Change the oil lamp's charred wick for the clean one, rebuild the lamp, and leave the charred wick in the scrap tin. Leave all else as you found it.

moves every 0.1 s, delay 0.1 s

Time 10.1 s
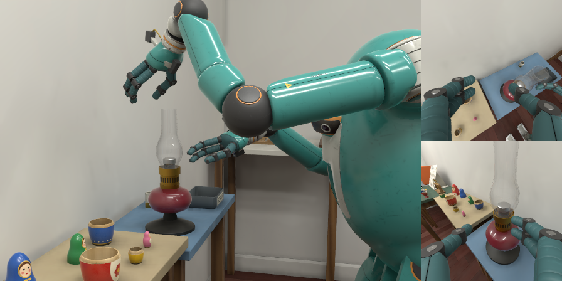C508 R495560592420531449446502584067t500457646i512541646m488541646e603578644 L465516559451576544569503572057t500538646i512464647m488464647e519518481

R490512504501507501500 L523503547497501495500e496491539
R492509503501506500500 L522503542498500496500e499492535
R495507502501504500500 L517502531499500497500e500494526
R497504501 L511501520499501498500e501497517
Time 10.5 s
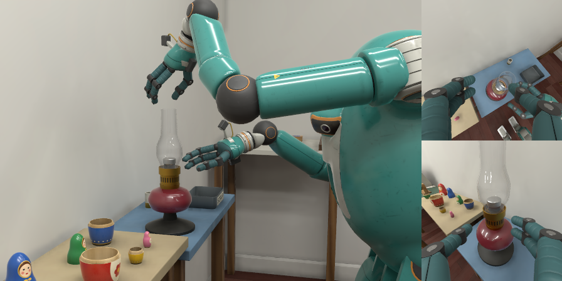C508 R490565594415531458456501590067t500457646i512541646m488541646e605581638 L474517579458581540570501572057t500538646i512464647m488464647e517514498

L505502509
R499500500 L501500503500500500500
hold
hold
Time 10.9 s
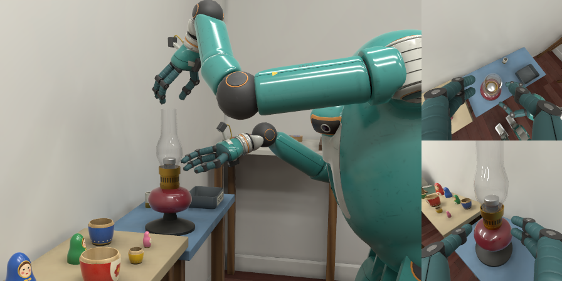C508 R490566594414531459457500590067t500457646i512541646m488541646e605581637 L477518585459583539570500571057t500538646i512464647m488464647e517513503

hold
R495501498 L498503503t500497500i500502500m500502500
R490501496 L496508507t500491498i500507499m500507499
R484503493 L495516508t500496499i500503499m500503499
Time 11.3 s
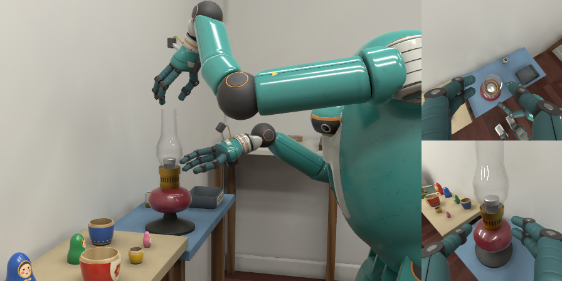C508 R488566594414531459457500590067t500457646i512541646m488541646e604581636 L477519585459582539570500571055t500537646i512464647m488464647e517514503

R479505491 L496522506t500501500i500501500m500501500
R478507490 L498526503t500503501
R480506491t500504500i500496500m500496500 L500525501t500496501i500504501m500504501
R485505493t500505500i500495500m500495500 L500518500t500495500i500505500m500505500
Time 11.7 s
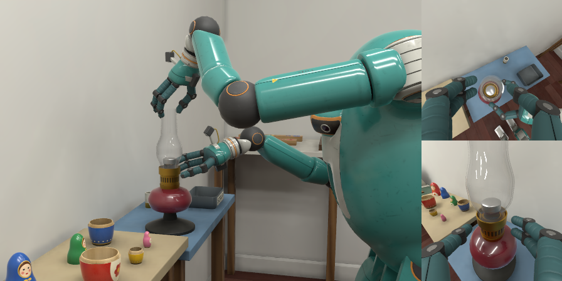C508 R479569589414531459457500590066t500458646i512541646m488541646e595580632 L475530588459582539570500572050t500534646i512467647m488467647e518519503

R491503496t500505500i500495500m500495500 L500511500t500495500i500505500m500505500
R496501498t500505500i500495500m500495500 L500505500t500495500i500505500m500505500
Rt500505500i500495500m500495500 Lt500495500i500505500m500505500
Rt500505500i500499500m500495500 Lt500495500i500505500m500505500
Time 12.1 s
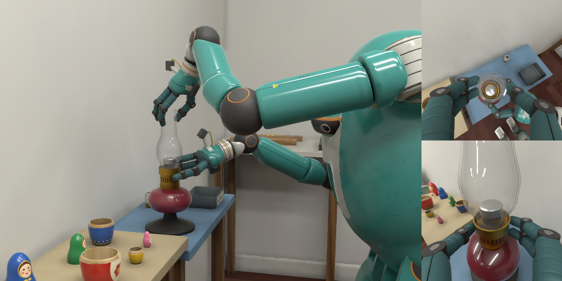C508 R476570588414531459457500590054t500464646i512536647m488535647e593580631 L475533588459582540570500571038t500528646i512473647m488472647e519521502

Rt500505500m500495500 Lt500501500i500505500m500500499
Rt500499500i500501500m500495500 Lt500492498i500505499m500506499
Rt500501500m500499500 Lt500485495i500510497m500511497
Rt500508498i500493499m500495499 Lt500478492i500514495m500516495
Rt500517496i500488498m500490498
Rt500522494i500484497m500485496 L500498500i500515495m500516495
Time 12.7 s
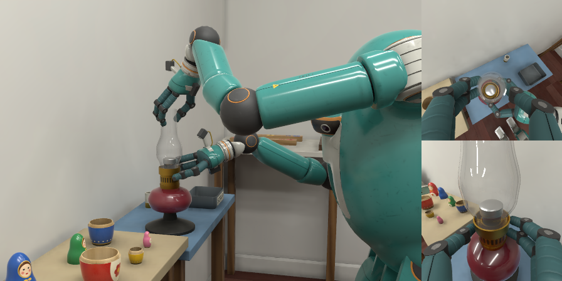C508 R476570588414531459457500590051t500465646i512537647m488532647e593580631 L475533588459582540570500571035t500527645i512475647m488474646e519521502

R500500500 L500495500499500499500m500516496
R500500500t500519495i500482497m500484497 L500492500
L501489501499500499500
L500488500
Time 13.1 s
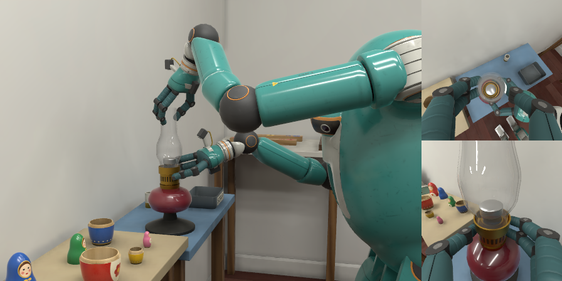C508 R476570588414531459457500590046t500469645i512536646m488530646e593580631 L475531588460583538570500571034t500526645i512475647m488474646e518520503

L500487500499500499500e499493506
L500482500
Rt500515496i500487498m500488497 L501478500
Rt500505499i500496499m500496499 L501476497
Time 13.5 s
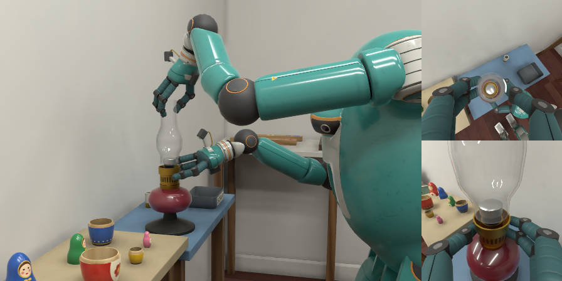C508 R476570588414531459457500590046t500469645i512535646m488530647e593580631 L475524588461584537570500571034t500526645i512475647m488474647e518514506

Rt500499500i500501500m500501500 L502478493500499500500
R500499500t500498500i500502500m500502500 L506484481
R500498500500500499500t500497500i500503500m500503500 L510489469500498500500
R500494499502501495500t500496500i500504500m500504500 L512494459500497500500e498495457
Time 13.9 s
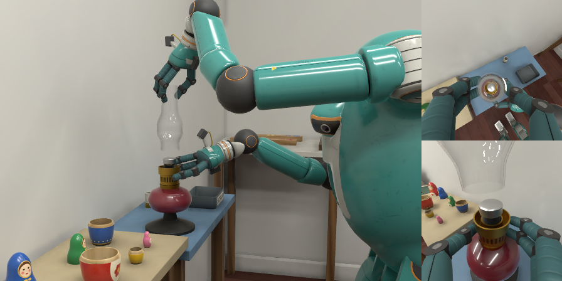C508 R476570588414531459457500590050t500467645i512537646m488532647e593580631 L477516582461584537569500572034t500526645i512475646m488474647e517511500

R499490499504502489500t500490500i500508500m500509500 L514498455500497500500e499490447
R499487500506502485500t500489500i500505500 L514500453e503489444
R499489500507501484500t500493500i500502500 L515503453500498499500e507496450
R498488500507501484500t500498500i500499500 L515500454500497499500e511495451
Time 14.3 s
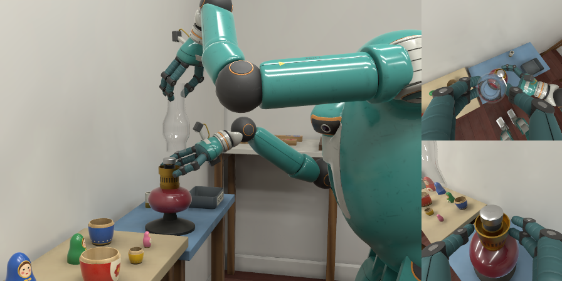C508 R476567588419545463459501591064t500459645i512543647m488539647e586578630 L483516565459584536566501575034t500526645i512475646m488474647e517508483

R499489500506502483500t500501500i500498500 L515501454500497499500e514493452
R499488500506502483500 L513500457500498499500
R499488500507502483500t500504500i500496500m500496500 L512500462500498500500
R498488500507502483500t500512500i500488500m500488500 L509500472
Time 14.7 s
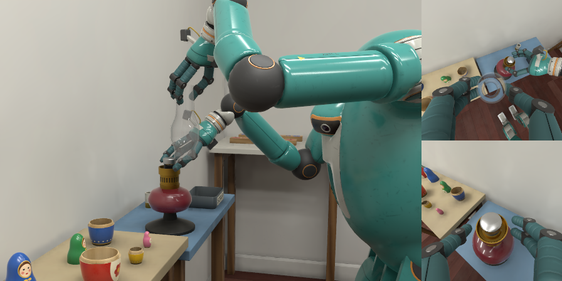C508 R476562588431566469461502592067t500457645i512542647m488541647e570571629 L489516546458584534563500577034t500526645i512475646m488474647e523506463

R498489500507502483500t500512500i500488500 L505500483
R498489500507502483500t500503500i500498500m500498500 L502500492
R498489499506501483500t500509499i500493499m500493499
R498489498506501483500t500502500i500498500m500498500e469466497
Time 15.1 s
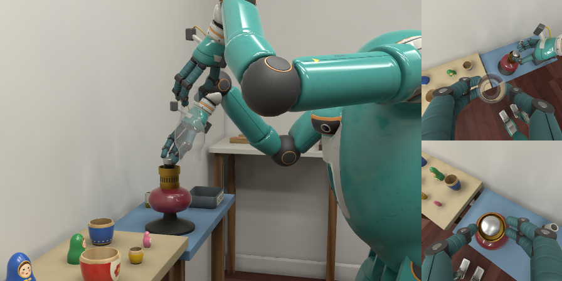C508 R476557588452586480464501593048t500466645i512533647m488532647e551557625 L492516537458584534563500578034t500526645i512475646m488474647e527507455

R497489498507501483500t500510498i500492499m500492499e469461505
R497488500507502483500t500500501i500499500m500500501e470453515
R497489500506502483500m500501500e473449518
R497489501506502485500e478451513
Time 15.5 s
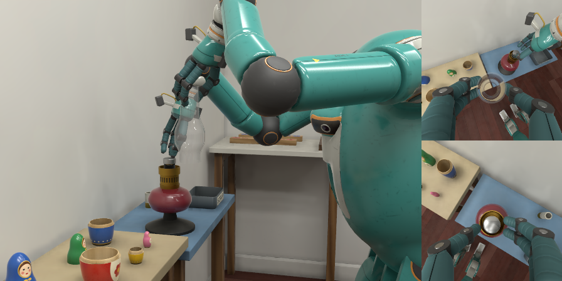C508 R475554587472595489465501594036t500473644i512528646m488527646e541543627 L492516537458584534563500578034t500526645i512475646m488474647e527507455

R498491500505501487500t500498500m500501500e483459505
R499494500502501492500e491476501
hold
R500500500500500500500
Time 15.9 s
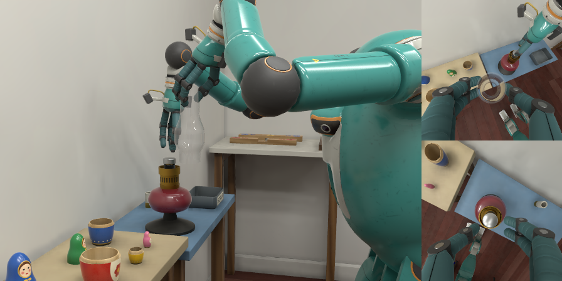C508 R475550588490599497467500595041t500470646i512529646m488529647e534526630 L492516537458584534563500578034t500526645i512475646m488474647e527507455

hold
hold
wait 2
R499505499
R499510497e501501503
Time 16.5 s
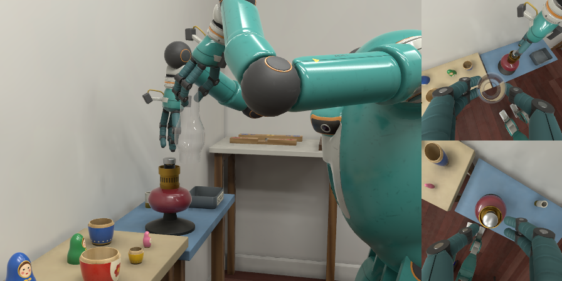C508 R475550588490599497468500595042t500470645i512529646m488529647e534526630 L492516537458584534563500578034t500526645i512475646m488474647e527507455

R499516497e501500507
R499519498t500504500i500497500m500496500e502500508
R499516500t500505500i500496500m500495500e502501507
R500510500t500505500m500495500e502500505
